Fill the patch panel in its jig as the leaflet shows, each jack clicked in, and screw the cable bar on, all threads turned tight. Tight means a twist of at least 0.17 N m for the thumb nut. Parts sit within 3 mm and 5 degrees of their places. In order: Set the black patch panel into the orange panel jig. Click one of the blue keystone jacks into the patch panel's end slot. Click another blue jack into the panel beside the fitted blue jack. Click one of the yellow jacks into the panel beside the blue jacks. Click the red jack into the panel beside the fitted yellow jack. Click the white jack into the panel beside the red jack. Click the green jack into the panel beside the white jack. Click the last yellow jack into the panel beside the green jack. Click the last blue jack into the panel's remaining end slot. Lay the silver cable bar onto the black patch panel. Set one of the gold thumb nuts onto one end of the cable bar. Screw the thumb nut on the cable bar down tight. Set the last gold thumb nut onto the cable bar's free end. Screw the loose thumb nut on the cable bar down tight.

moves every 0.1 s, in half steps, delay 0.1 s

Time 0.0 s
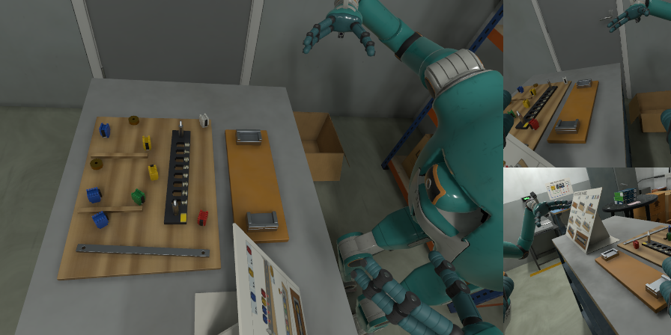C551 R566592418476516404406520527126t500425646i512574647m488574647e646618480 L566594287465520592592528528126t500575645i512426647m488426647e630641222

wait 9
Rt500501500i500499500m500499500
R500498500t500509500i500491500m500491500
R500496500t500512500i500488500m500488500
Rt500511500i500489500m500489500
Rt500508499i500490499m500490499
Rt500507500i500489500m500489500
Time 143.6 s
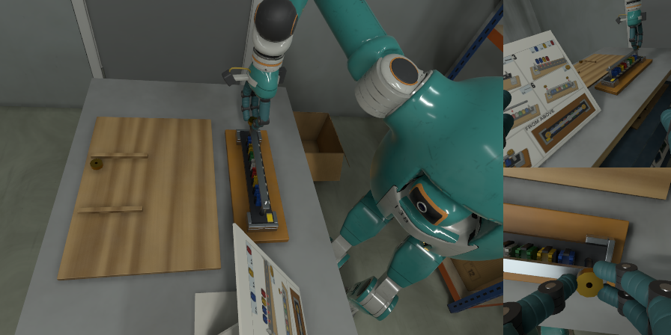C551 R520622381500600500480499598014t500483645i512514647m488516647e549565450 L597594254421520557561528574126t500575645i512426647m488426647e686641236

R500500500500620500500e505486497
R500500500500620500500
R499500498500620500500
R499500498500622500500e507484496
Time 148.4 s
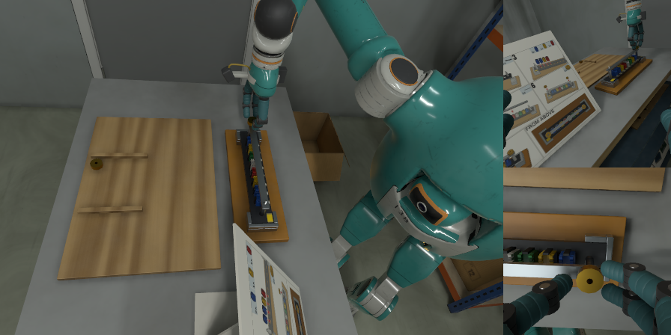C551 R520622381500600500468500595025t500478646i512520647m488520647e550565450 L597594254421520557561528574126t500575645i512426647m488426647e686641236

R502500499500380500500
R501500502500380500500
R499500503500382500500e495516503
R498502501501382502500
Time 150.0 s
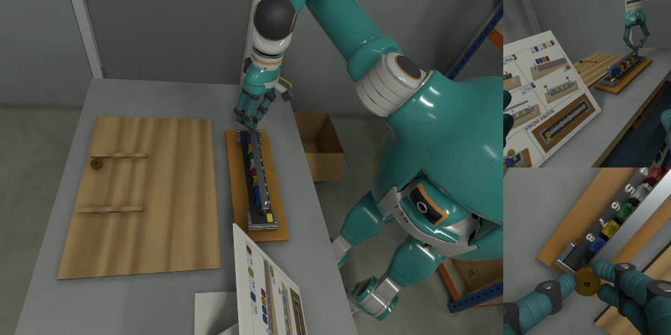C551 R520622381500600499434500425016t500482646i512513647m488516647e547572451 L597594254421520557561528574126t500575645i512426647m488426647e686641236

R500500500500508500500i500494497
R500500500500550500500
R500500500500594500500m500492497e501494497
R502500499500614500500
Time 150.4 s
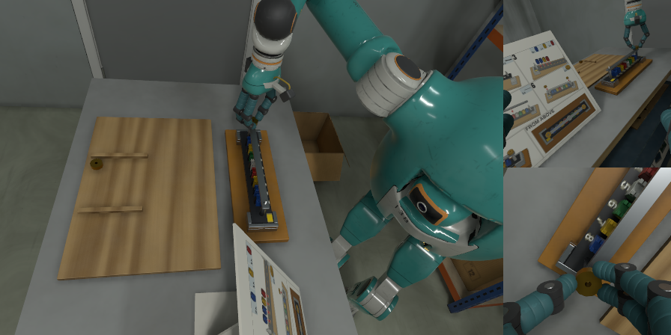C551 R520622382500600499423500436015t500483645i512513646m488516647e548571451 L597594254421520557561528574126t500575645i512426647m488426647e686641236

R501500497499618498500t500509497i500493498
R501500497499620498500t500510496i500492497m500491497e503488498
R499500498500620500500t500511496
R499500498500620500500
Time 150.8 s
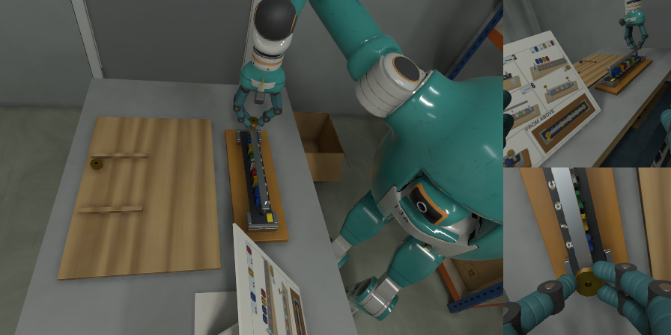C551 R520622381500600500402500518014t500483645i512513646m488516647e548569450 L597594254421520557561528574126t500575645i512426647m488426647e686641236

R499500498500622500500e502488499
R499500498499620498500m500490497
R499500498499620498500
R500500500500620500500e505486497
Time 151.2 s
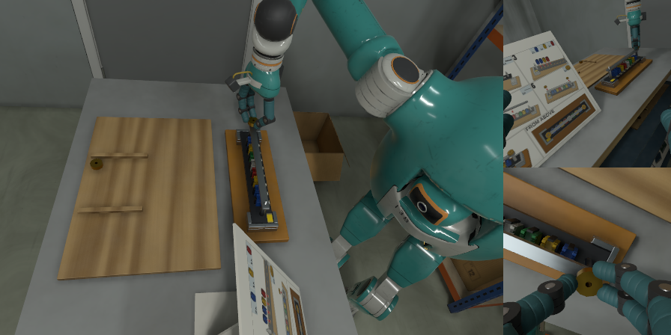C551 R520622381500600500453500588014t500483645i512513646m488516647e549566450 L597594254421520557561528574126t500575645i512426647m488426647e686641236

R499500498500622500500
R499500498500620500500
R499500498500620500500e505486497
R498500501500620500500
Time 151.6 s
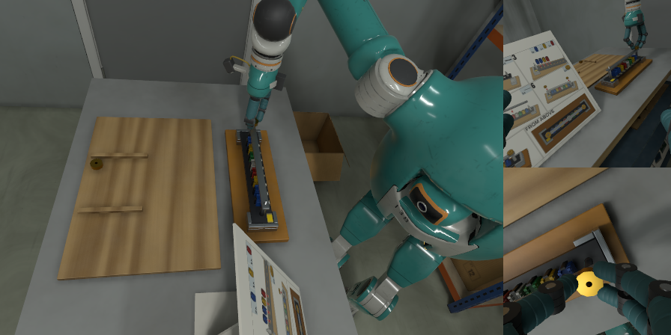C551 R520622381500600500539500592014t500484645i512513646m488516647e550562449 L597594254421520557561528574126t500575645i512426647m488426647e686641236

R498500501498620501500
R500500500500620500500e507484496
R500500500500620500500
R498500501500620500500
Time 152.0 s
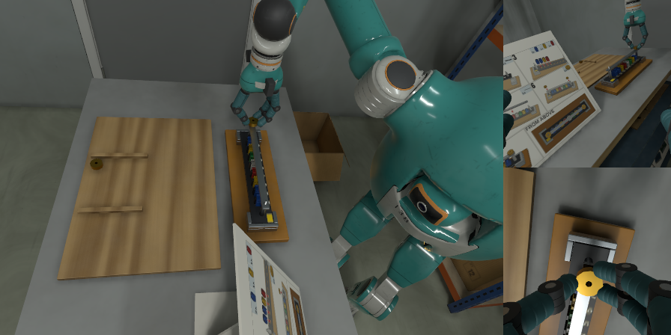C551 R519622381500600500593500537014t500483645i512513646m488516647e552558448 L597594254421520557561528574126t500575645i512426647m488426647e686641236

R500500500500620500500e510480494
R500500500500620500500
R500500500498620501500e512478493
R500500500498620501500
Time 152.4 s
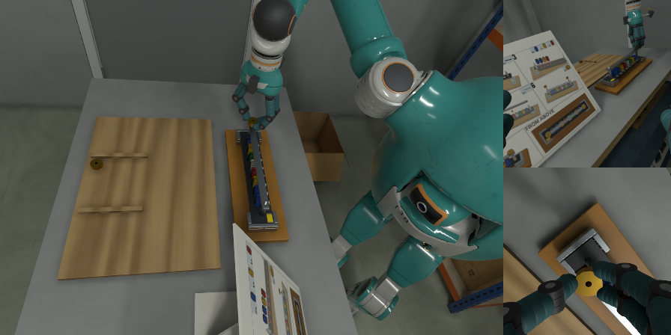C551 R520622382500600501587500451014t500483645i512513646m488515647e554554447 L597594254421520557561528574126t500575645i512426647m488426647e686641235

R501500502499620498500e515474489
R501500502499620498500
R498500501500612500500e515474486
R498500501500570500500
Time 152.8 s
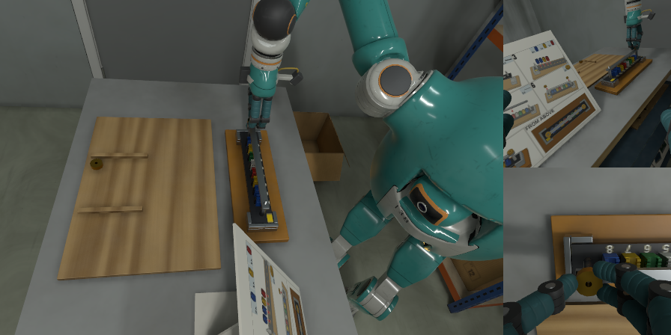C551 R520622381500600500505500400014t500483645i512513646m488515647e557548444 L597594254421520557561527574126t500575645i512426647m488426647e686641236

R499500503500526500500
hold
hold
Rt500508497i500493498m500492497
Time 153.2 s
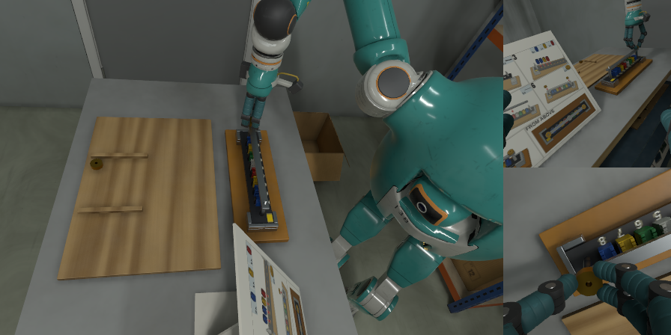C551 R520622381500600500474500404014t500483645i512513646m488515647e559546443 L597594254421520557561528574126t500575645i512426647m488426647e686641235

Rt500503499i500498499m500497499
Rt500499500i500501500m500501500
Rt500498500i500502500m500502500
Rt500496500i500503500m500503500
Rt500496500i500504500m500503500
Rt500497500m500503500
Rt500499500
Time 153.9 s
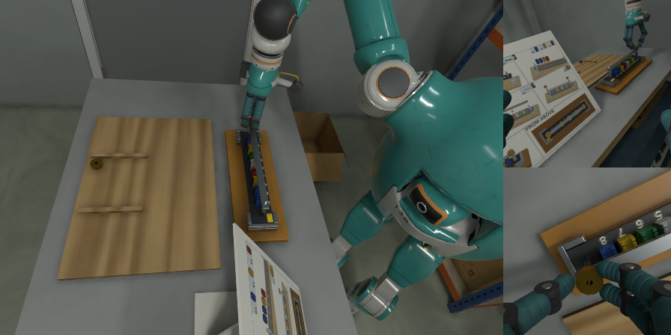C551 R520622382500600500474500403022t500480646i512517647m488519647e559546443 L597594254421520557561528574126t500575645i512426647m488426647e686641235

R500500500500492500500
R499498498500450500500
R499498498500406500500e483526515
R499498498500386500500i500501500
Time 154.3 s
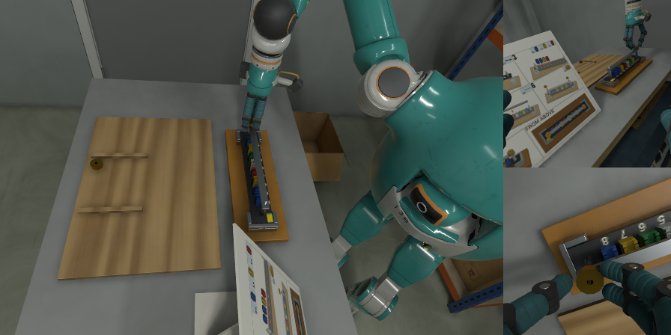C551 R520622382500600500489500401025t500479646i512519647m488521647e558547444 L597594254421520557561528574126t500575645i512426647m488426647e686641235

R499498498501380502500m500500499e482530513
R499498498503380501500
R499498498503380501500e484528509
R500500500500380500500
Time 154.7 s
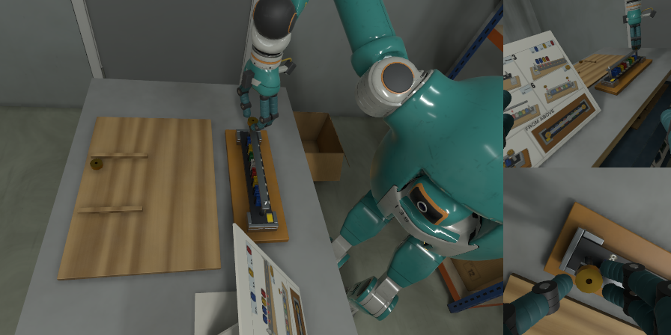C551 R519622381500600500569500428025t500478646i512520647m488521647e555553447 L597594254421520557561527574126t500575645i512426647m488426647e686641236

R499500498500380500500
R499500498500380500500e488522507
R501500497500380500500
R502500499501380502500
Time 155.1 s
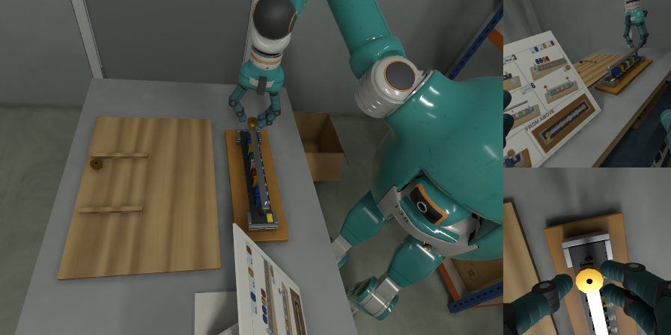C551 R519622381500600500600500509025t500478646i512520647m488521646e552558448 L597594254421520557561528574126t500575645i512426647m488426647e686641236

R502502499501380502500e491520505
R502500499500380500500
R502500499500380500500
R502500499500380500500e493518504
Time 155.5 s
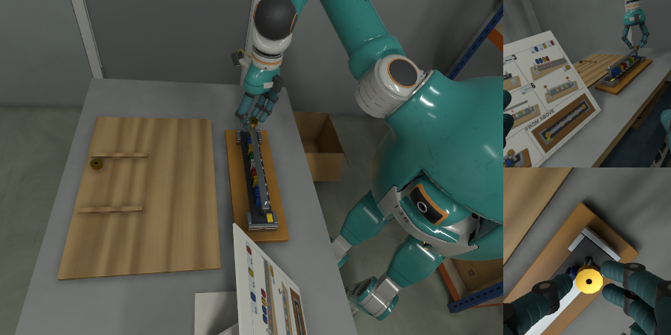C551 R520622381500600500555500583025t500478646i512520647m488521646e551562449 L597594254421520557561528574126t500575645i512426647m488426647e686641236

R502500499501380502500
R500500500501380502500e493518504
R501500502500382500500
R503500501500380500500e495516503
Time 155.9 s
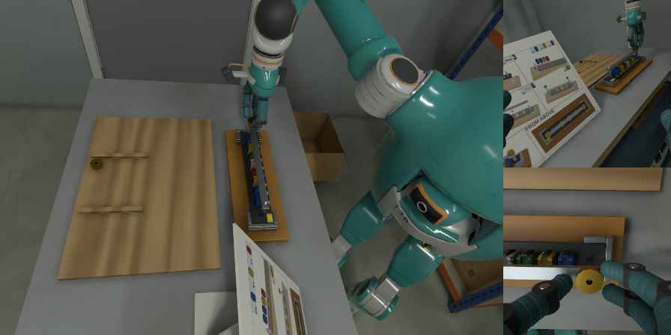C551 R520622381499600500470500595025t500478646i512520647m488521646e549565450 L597594254421520557561528574126t500575645i512426647m488426647e686641236

R501500502500380500500
R500500500500380500500e494516501
R500500500500380500500
R500502500501380502500
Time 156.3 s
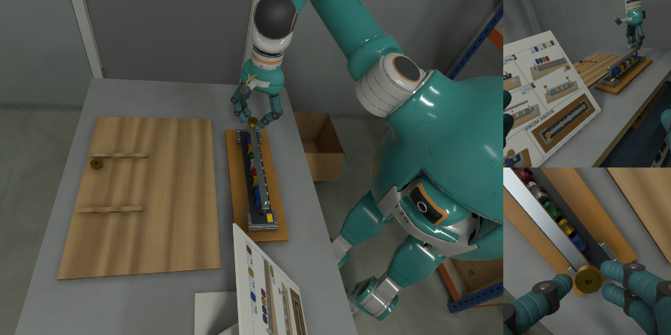C551 R520622381500600499407501536025t500478646i512520647m488521646e548569451 L597594254421520557561527574126t500575645i512426647m488426647e686641236

R499502503501380502500e494514501
R499504503500380500500
R500504500500388500500t500504500i500495500m500496500
R500502500500430500500t500505500i500494500m500495500e496510500
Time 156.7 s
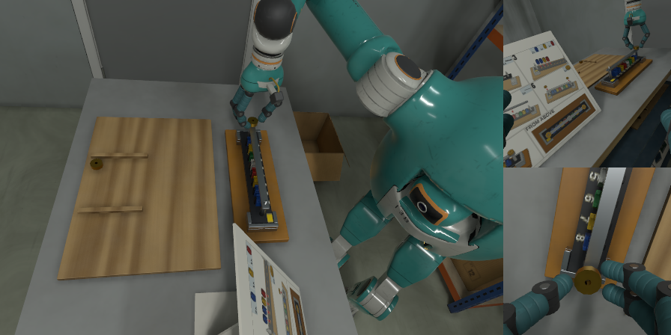C551 R520622381500600500408500460025t500478646i512520647m488521646e547571451 L597594254421520557561528574126t500575645i512426647m488426647e686641236

R500500500500474500500t500505500
Rt500500499i500494500m500495500
Rt500499499i500499499m500495500
Rt500504499i500497499m500498500
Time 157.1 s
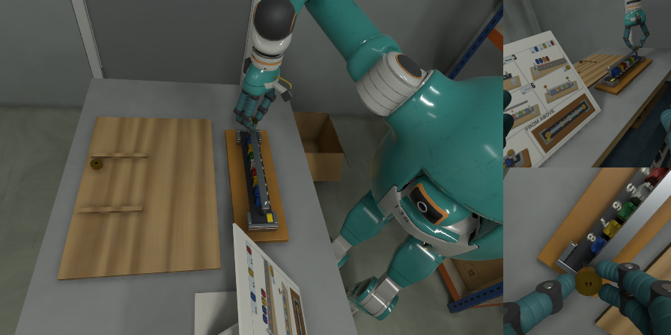C551 R520622382500600500433500425019t500480646i512515648m488516647e547573451 L597594254421520557561528574126t500575645i512426647m488426647e686641236

Rt500510497i500495497m500497498
Rt500513496i500493497m500495497
R500500500500508500500t500510497i500494498m500495498
R500500500500550500500i500493498
R500500500500594500500m500494498
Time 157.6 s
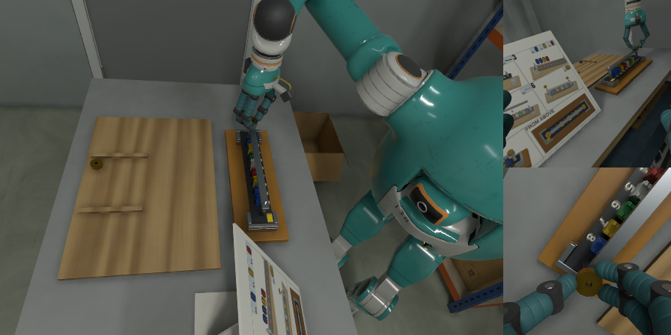C551 R520623382501600500432500427016t500482645i512515647m488516646e547573451 L597594254421520557561528574126t500575645i512426647m488426647e686641236

R500500500500614500500e503490498
R499500498500620500500t500509497m500493498
R499500498499622498500t500510496i500492497m500492497
R500500500499620498500t500511496m500491497e506488499
